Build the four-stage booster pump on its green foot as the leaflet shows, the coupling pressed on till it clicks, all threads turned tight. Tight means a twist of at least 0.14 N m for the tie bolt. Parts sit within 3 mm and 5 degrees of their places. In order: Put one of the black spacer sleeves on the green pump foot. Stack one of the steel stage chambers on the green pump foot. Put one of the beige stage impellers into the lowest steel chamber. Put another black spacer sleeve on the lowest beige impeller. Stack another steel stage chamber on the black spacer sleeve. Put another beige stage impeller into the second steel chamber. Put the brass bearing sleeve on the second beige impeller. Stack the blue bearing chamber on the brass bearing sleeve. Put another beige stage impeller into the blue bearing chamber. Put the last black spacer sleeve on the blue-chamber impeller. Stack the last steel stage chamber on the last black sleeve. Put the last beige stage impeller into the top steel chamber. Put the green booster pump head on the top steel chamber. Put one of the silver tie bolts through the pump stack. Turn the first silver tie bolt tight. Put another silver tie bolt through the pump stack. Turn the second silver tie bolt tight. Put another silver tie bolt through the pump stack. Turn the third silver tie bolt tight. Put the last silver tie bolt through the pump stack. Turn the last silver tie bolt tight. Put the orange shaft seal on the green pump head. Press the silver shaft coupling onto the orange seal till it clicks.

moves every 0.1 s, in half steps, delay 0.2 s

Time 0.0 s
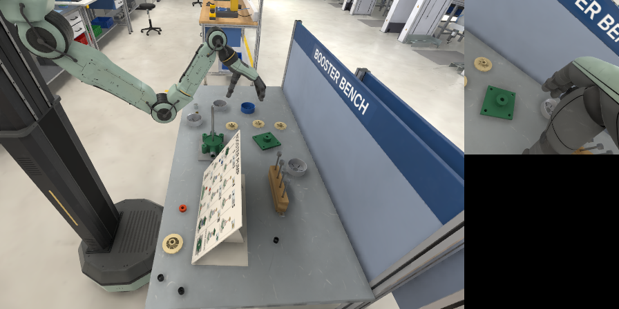C543 R523623477500600500600500507115t519487648i527625649m505626650r484626645e439630453

hold
Rm500498500
Ri497500500m500477498r500488501
Ri495500500m501448482r500451492
Ri493500499m502435455r502430465
Rm502452449r503439438
Rm502479463r504471444
Rm501495485
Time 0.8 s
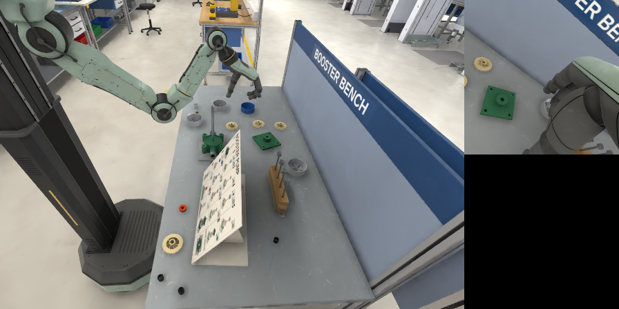C543 R523623477500600500600500507087t519487648i521622649m506563619r484564625e439630453

Rm501498492
Ri500501500m500500495
R498500482502500501500t500503501i500497500m500500496r500500499
R495500452504500499500t500507501i500494500
R492500423508500501500t500510501i500491500
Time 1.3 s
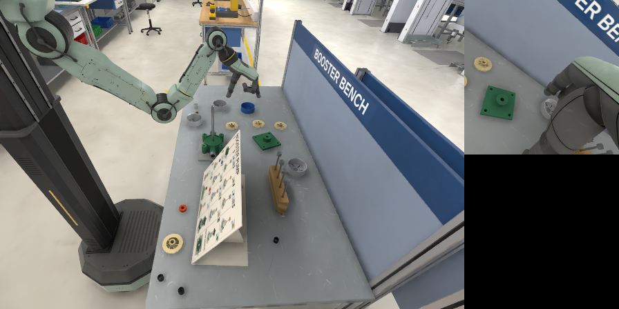C543 R523623477500600500600500507081t520487647i520621650m508552591r487548580e439630453

R490500404510498501500t500511500i500490500
R490500393510498501500t500510500i500490500
R490500393511498499500t500511500i500489500
R489500395511500499500t500511500i500489500
R487500394510500501500t500511500i500489500
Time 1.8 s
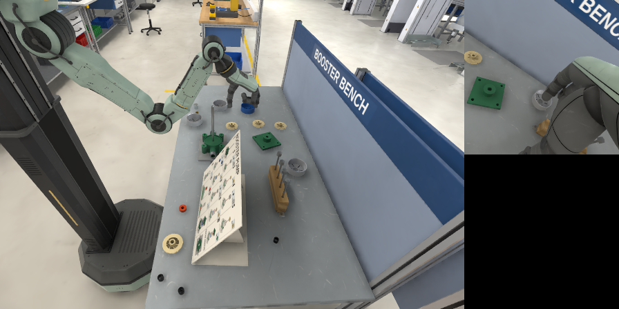C543 R521623454500600508600499508058t520502649i520606650m508552590r487548580e438633439

R487500394510498501500t500511500i500489500
R489500395510498501500t500510500i500489500
R489500395510500501500t500510500i500489500
R489500395510500501500t500510500i500495500
R489500395510498501500t500510500i500495500
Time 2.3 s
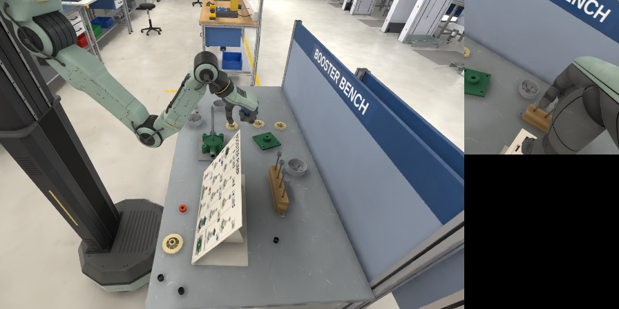C543 R519623425499598518600499509033t520518649i520589650m508552590r487548580e436634420

R490500393510498501500t500503499i500494499m500500499
R490500393511500499500t501516496i503478495m500500497r500500497
R489500395511500499500t500501500i500499500m500501500r499500500
R488500397510500501500i500501501m500500501
R489500395510500501500t499496502i498511502r500500502
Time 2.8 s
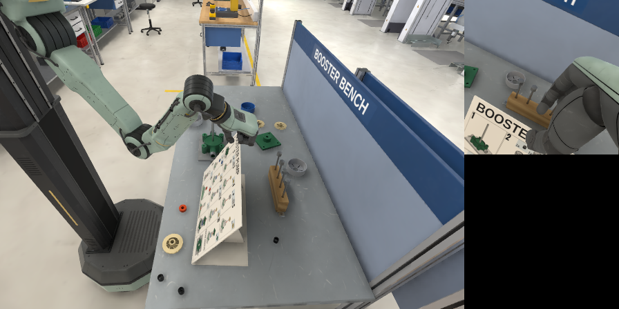C543 R516623396498596529599499510010t520533647i522572648m508552588r487548578e434631401

R489500395510500501500
R491500396510500501500
R489500395511498499500
R486502396509498499500
R479508398508500501500
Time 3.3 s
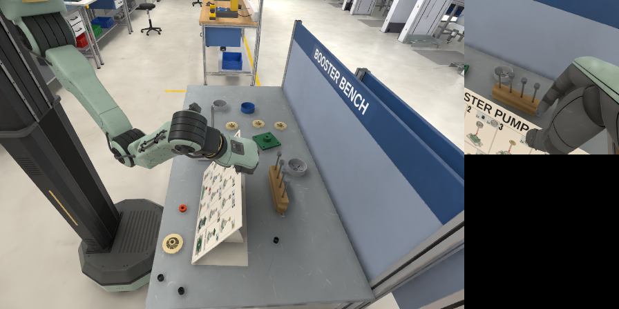C543 R514623368496592539599499511017t519531649i520581650m508552590r487548580e432623384

R473514400510500501500
R462524405511500499500
R451532414510500501500
R441542425510500501500
R434548438508500501500
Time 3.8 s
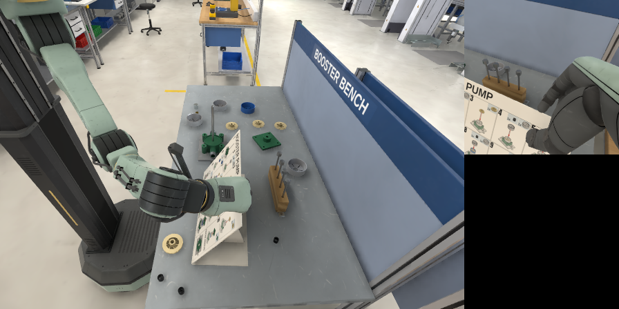C543 R508626343496588548599498513017t519531649i520581650m508552590r487548580e428611367

R427556452508500501500
R423558466506500500500
R422562474506500500500
R422562476508498503500
R427558480508498503500
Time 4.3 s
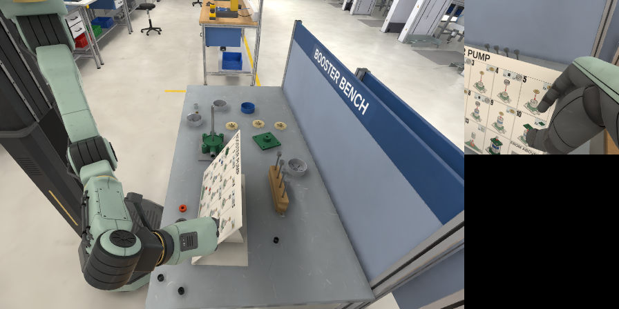C543 R487641326495583556599498512017t519531649i520581650m508552590r487548580e417611358

R440548484
R461530491502500501500
R484512497
hold
hold
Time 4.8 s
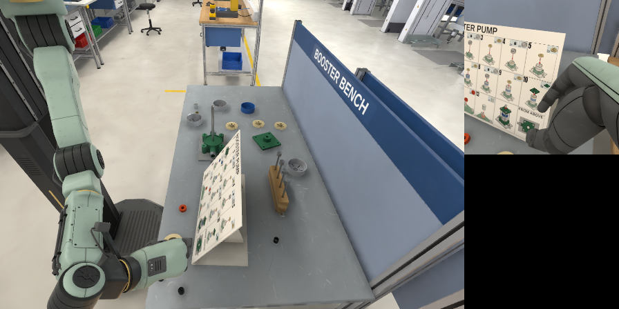C543 R472653322494580560599498513017t519531649i520581650m508552590r487548580e408615356

R498502499
R486516491494506500500
R473536480485514499500
R461552472479520499500
R452560467477524501500
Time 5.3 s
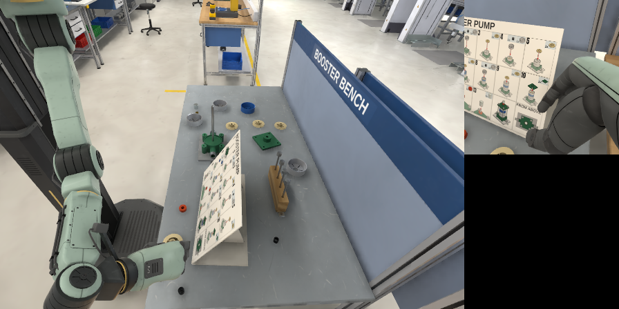C543 R471655321495581558599498511017t519531649i520581650m508552590r487548580e407616357

R451564464476526502500
R453566465476524502500
R458570473476522502500
R467574480480518504500
R483568494489510502500
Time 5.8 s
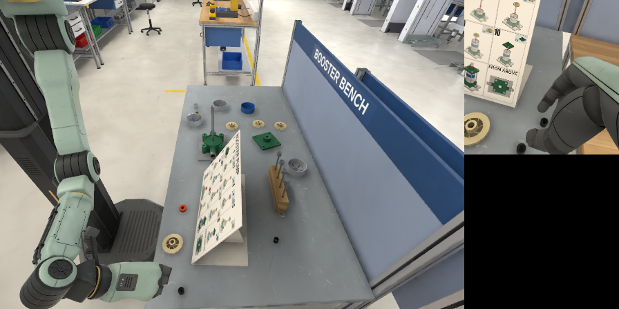C543 R458674309506592538599499488017t519531649i520581650m508552590r487548580e395631366

R494554504496504501500
R499530504
hold
hold
hold
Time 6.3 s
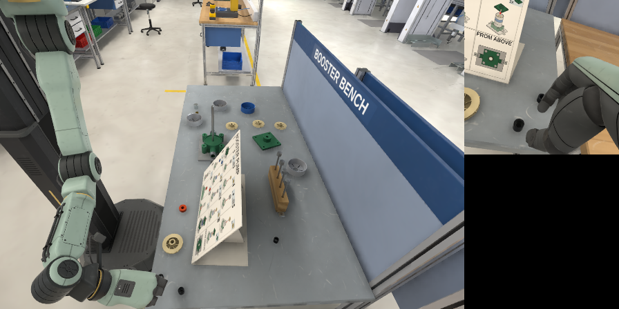C543 R455688308507595531598498481017t519531649i520581650m508552590r487548580e391637373

R501500503
hold
R501500503
hold
hold
hold
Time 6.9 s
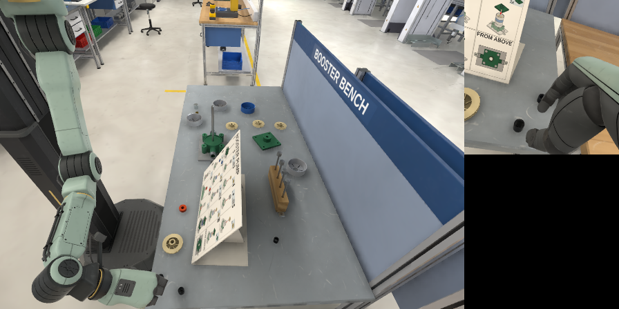C543 R455687308507595531598498481017t519531649i520581650m508552590r487548580e391638373

R506520519
R511540535
R510546533
R506540519t500503500
R502528507t500506500i500497500
R499514502
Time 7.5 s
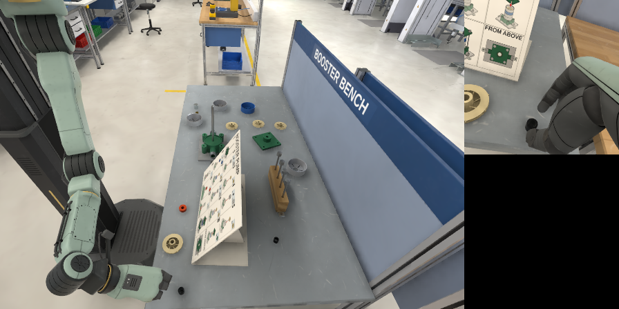C543 R456694314507595531598499481017t519531649i520581650m508552590r487548580e391641377

Rt500505500i500497500
Rt499505500i500496501
Rt499505500
Rt500505500i501495500
Rt500506500i501493500
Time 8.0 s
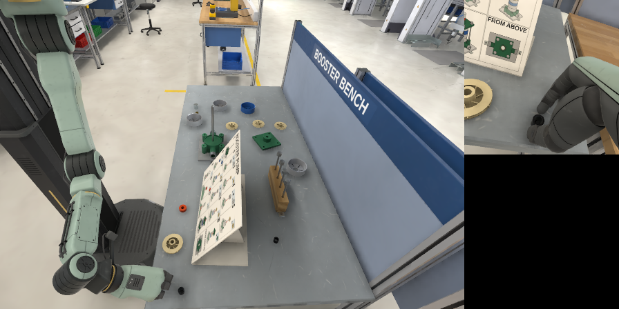C543 R457698315507595531598499481009t520537649i520578650m508552589r487548580e391641378

Rt500506500i501493500
Rt499504499i500496499r500500499
Rt500510496i501491496m500500497r500500497
R502500501t501516494i502486494m500500496r500500496
R501478504t501517494i502485495
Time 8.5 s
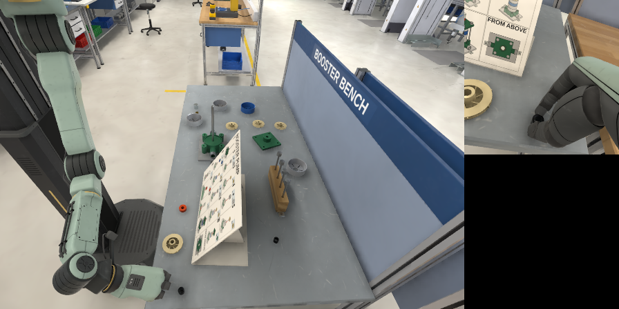C543 R457698315507595531598499481004t520540650i521573651m508552589r487548580e391641378

R502452513t502513496i502488496m500500496r500500496
R509446543t502508498i501492498m500500496
R516454573t502510497i501490497m500500496r500500497
R520464591500500500500t502512496i502488496m500500496r500501497
R522472598t502513496i502486496m500500496r500501497
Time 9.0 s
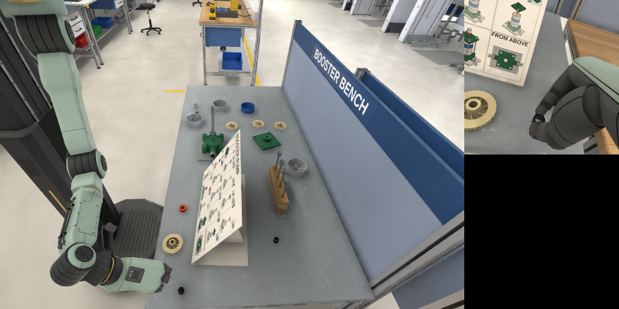C543 R457690319508595530598498481002t519542649i521573650m508553584r487548574e391644382

R522476603t502515495i502485495r500501497
R522476603m500500497r500501497
R522474603m500501497
R522474603r500501498
R522476603
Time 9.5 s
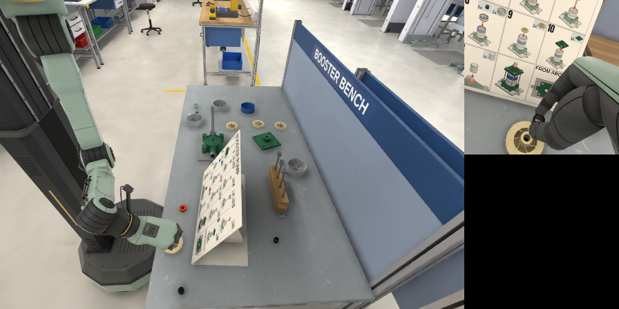C543 R463682345508595529598498481002t519542648i521573650m508553578r487550570e387653402

R523476601
R521474600
R521474600
R521476600
R521476600
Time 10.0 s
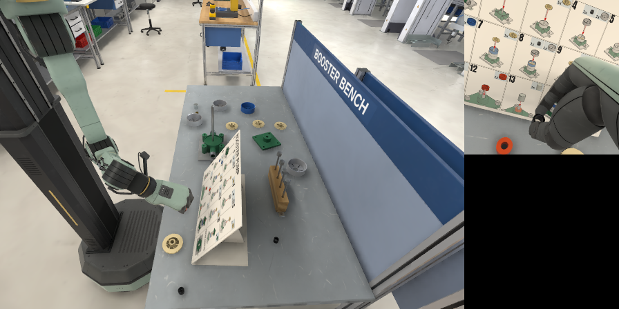C543 R468674373507595529598498481002t519542648i521573650m508554576r487551568e383657418

R521474600
R521474600
R523474601t503515495r500501499
R523476601
R521476600
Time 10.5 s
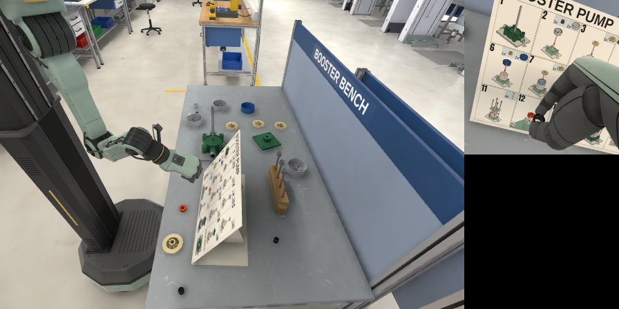C543 R473668398507595529598498481002t519542648i521573650m508554576r487551568e377658427

R520474597
R517476586
R515482568
R510490539
hold
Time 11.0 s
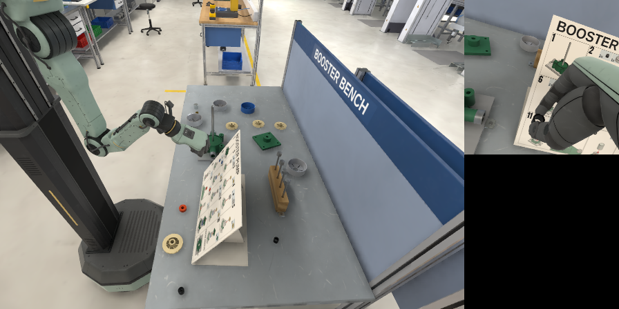C543 R478661428507595529598498481002t520542648i521573650m508554576r487552567e377659430

R500500500t503512496i502488496
Rt503507498i501492498m500501499
Rt503506498i501494498
Rt502507498m500500501r500500501
hold
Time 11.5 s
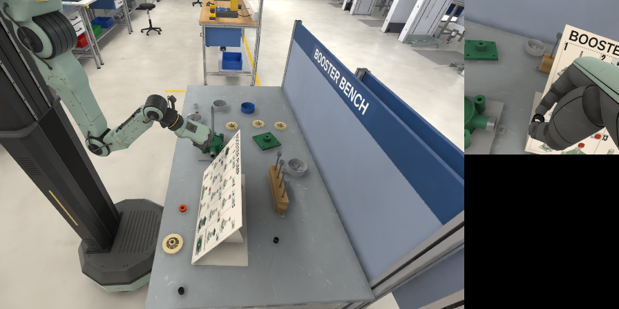C543 R480659433508595530598498481003t520541648i521573650m508554576r487552567e377659430

R499500497t500507498
hold
hold
hold
R500496500
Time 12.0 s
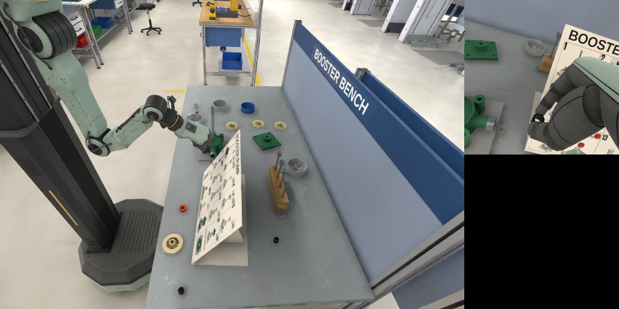C543 R479659433508595530598498481004t521541648i521573650m508554577r487552568e377659430

R500486500e502486501
R500470500e500468500
R500456500e503458499
R500448500e509458499
R500450500e509460499
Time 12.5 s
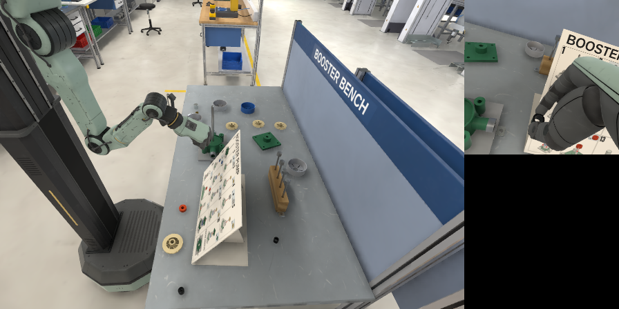C543 R480656433508595530598498481004t521541648i521574650m508554577r487552568e378655430

R500460500e503460499
R500464500e500460500
R500464500e500460500
R500462500e500460500
R500466500e496460501
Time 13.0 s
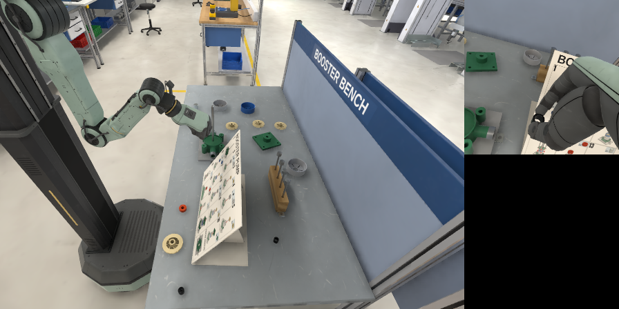C543 R479643433507595530598498481004t521541648i521574650m508554577r487552568e379644430

R500478500e491464501
hold
hold
hold
hold
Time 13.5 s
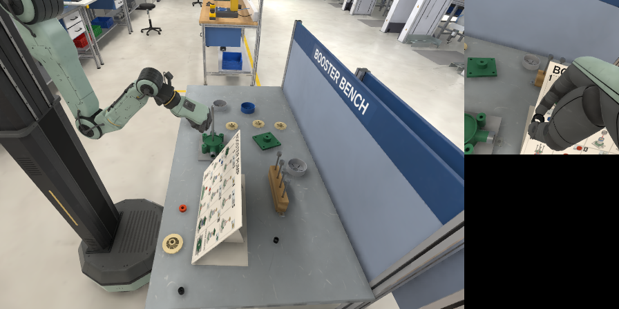C543 R479636433507595530598498481004t521541648i521574650m508554577r487552568e377635430

hold
R505492529
R512484559
R519478582i501492498
R522474596t501509498i501490497
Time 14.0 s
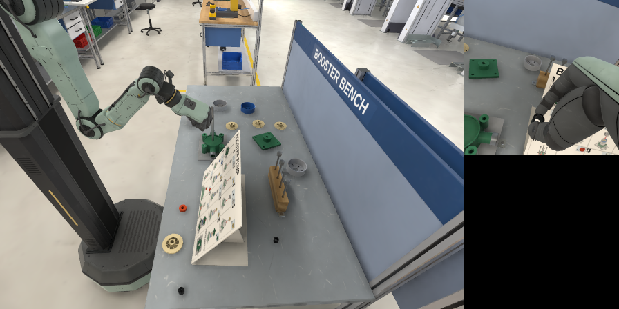C543 R480635437508595530598498481004t520541648i521574650m508554577r487552568e378636431

R523474601t501510498i502489497m500500499
R523474601t501512497i502488496
R520482597t501513496i502486496
R519490589t502515495i502485495
R512506563
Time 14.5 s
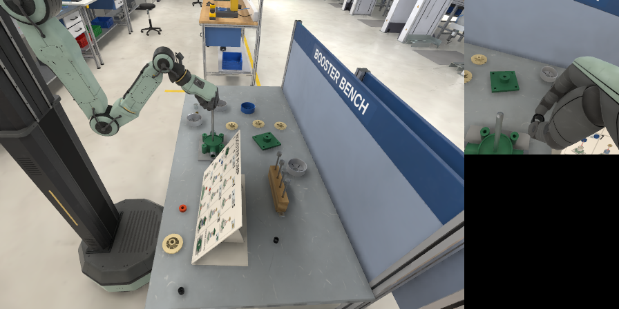C543 R486629463508595530598498481003t520541649i521573650m508554576r487552568e387634435

R507516534
R502514511r500500499
Rt502509497i502489497
Rt501505498i501493498
hold
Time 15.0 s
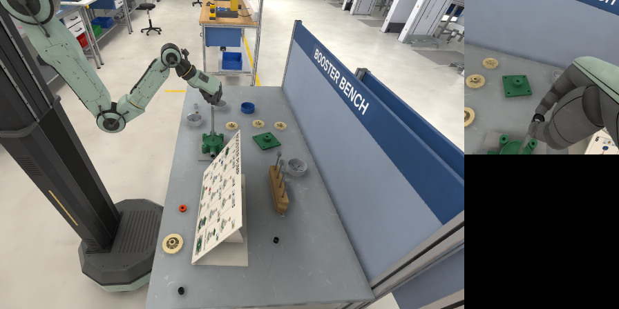C543 R488631476507595530598498481003t520542648i521573650m508554576r487552567e391634439

Rr500500501
R499506502i501494498m500500501
R499512504
R497520503
R497524501
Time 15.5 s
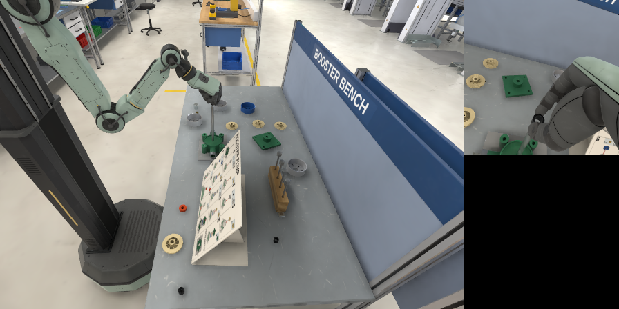C543 R488632476508595530598498481004t520540648i521573650m508554576r487552568e390634438

R500530500
R500538500
R500552500
R500566500
R498570499500502500500
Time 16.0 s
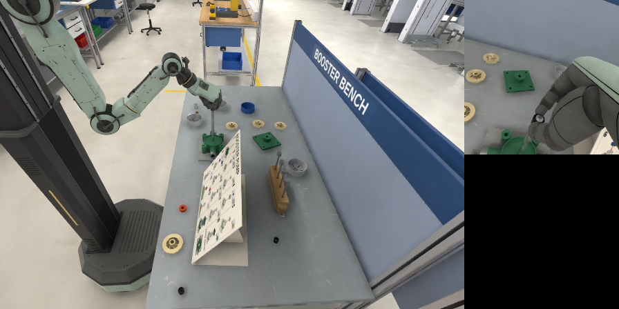C543 R488640476508595530598498481004t520541648i521573650m508554577r487552568e386635437

R498572499t501507499
R500572500500500500500t501509498i501492498
R500574500t501510498i501490498m500500499
R499572497t501511497i501489497
R499572497t501509497i501490497r500500499
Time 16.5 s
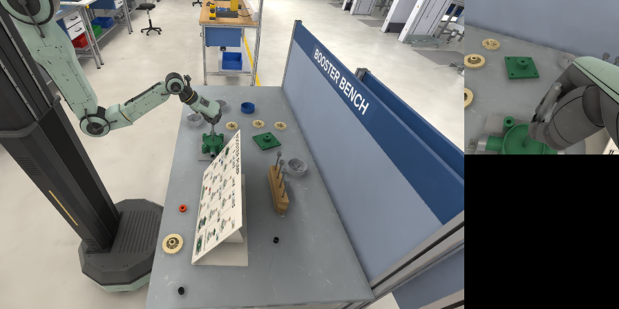C543 R488660476507595530598499481003t520541648i521573650m508554577r487552568e377636434

R500572500t502511497i502489496
R500570500t502513496i502487496
R498558499t502514496i502486496
R498544499t502515495i502486495
R500528500
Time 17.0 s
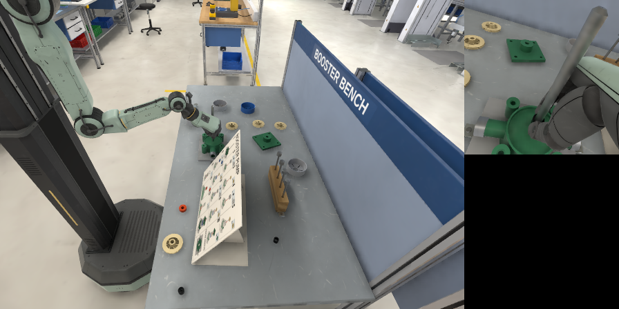C543 R487680476507595530598499481003t520541648i521573650m508554576r487552567e372636432

R500518500
R500508500t501512496i502487496
Rt501507498i501492498
Rt501505499i501493499
Rt501507499i501491498
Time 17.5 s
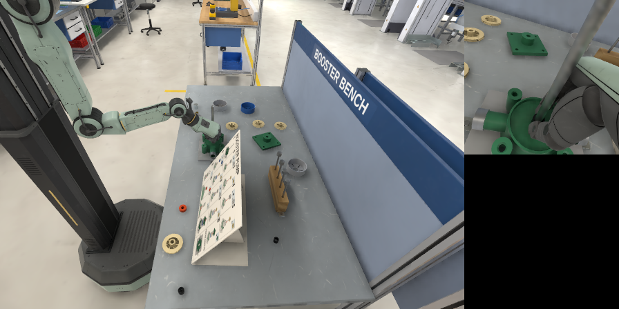C543 R487686476507595530598499480003t521542648i521573650m508554576r487552567e372636432

Rt501506499i501493498
R498504499500506500500t500502499i500498499
R497504501500512500500t500500499i500501500
R499504502500510500500t500499500i500501500
Rt500499500i500501500
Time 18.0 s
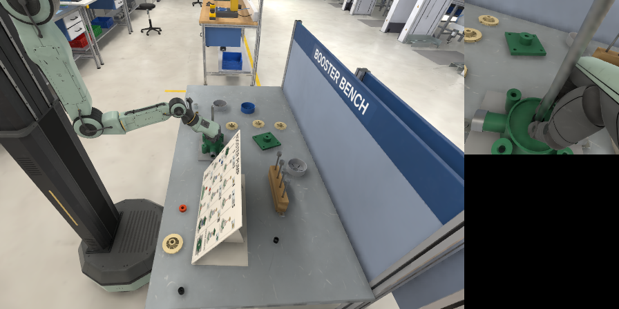C543 R487685476508595530597499477004t521541648i521574650m508554576r487552567e372636432

Rt500498500
R500500500t500496500i499503500
R498488499t500491500i499506499m500499503r500499504
R498472493t500495501i500501500m500499506r500498506
R492460468t500495500i500503500m500499505r500497507
R481454445t499495500i499505500m500500509r500498507
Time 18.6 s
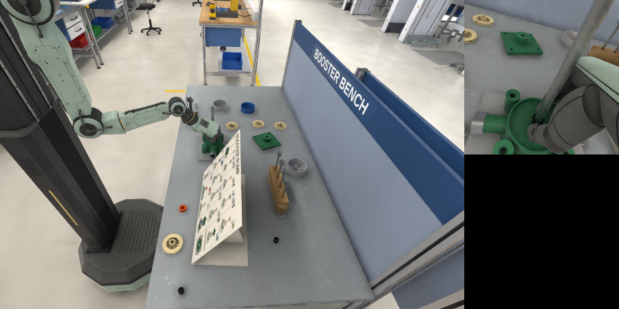C543 R487685476509595530597499474010t520537648i520578650m508553576r487551568e371636432

R467446449t499492500i499509500r500499506
R458438467t499490500i499510500m499500506
R451438496502498501500t500489500i500511500r500500503
R447440524t500488500i500511500m500500502
R448450548502498501500t500488500i500511500
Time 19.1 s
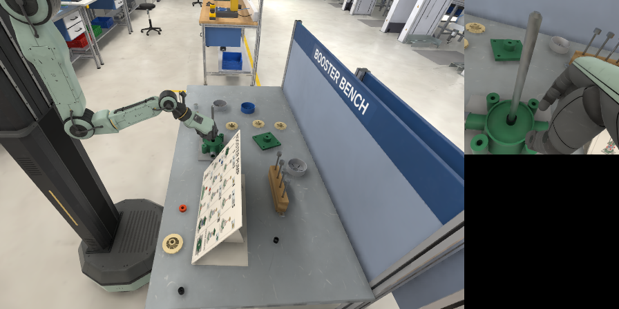C543 R481671465510595530597498474024t519527648i520587650m508552587r487548578e364636430

R450464561504498501500t500488500i500511500m500500501
R454482573506496500500t500488500i500511500
R460494581506496500500t500488500i500511500
R463498585506496500500t500489500i500511500
R464500583506496500500t500489500i500511500
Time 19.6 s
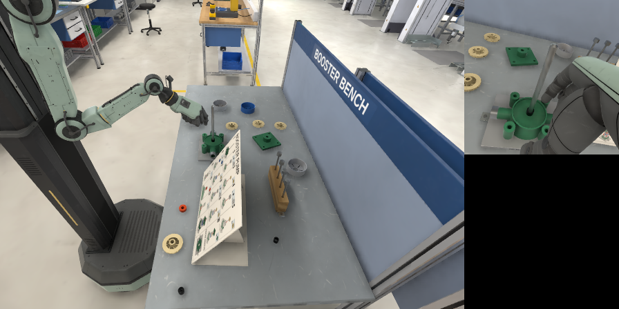C543 R467659478509594533597499476051t519509649i520605650m508552589r487548580e358635425

R464502583506496500500t500491500
R466506581506496500500
R475520580506496502500
R484534579506496502500
R496548575
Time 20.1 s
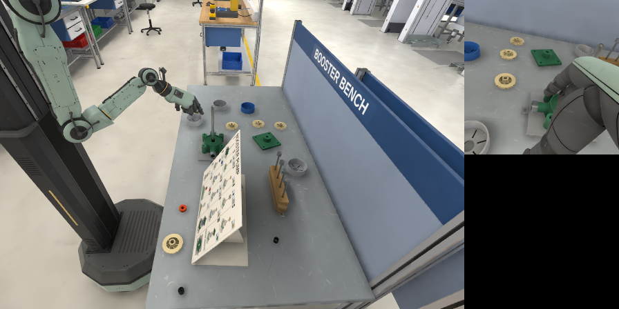C543 R456660500509592538598499479074t519493649i519620650m508552589r487548580e363635423

R504558565504498499500
R506564551
R506564540
R506556525502500501500
R504544514
